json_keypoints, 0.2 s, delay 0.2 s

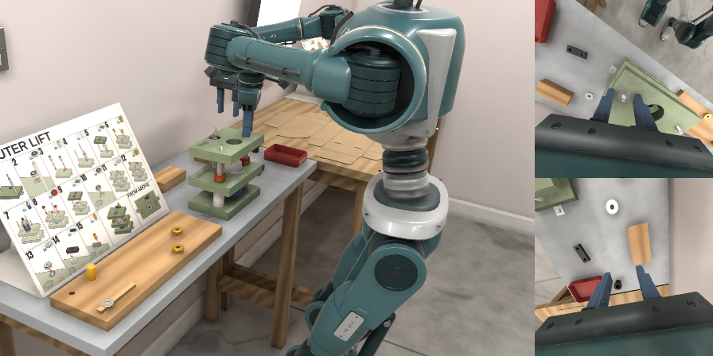R 509 -376 139, 1 -1 -100, 99 -17 1, 42. L 382 -172 168, 1 0 -100, -18 98 0, 34. Base. Camera -30 1163 687, 23 -88 -43, -96 -28 7
{"right": {"points": [508.2, -375.0, 258.8, 478.3, -370.9, 138.6, 539.6, -381.4, 139.1]}, "left": {"points": [380.3, -172.1, 288.1, 376.9, -146.0, 168.0, 386.6, -198.7, 168.3]}, "base": [0.0, 0.0, 0.000]}

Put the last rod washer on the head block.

{"left": {"points": [389.0, -147.0, 334.9, 382.8, -121.6, 214.8, 398.6, -172.8, 215.1]}}
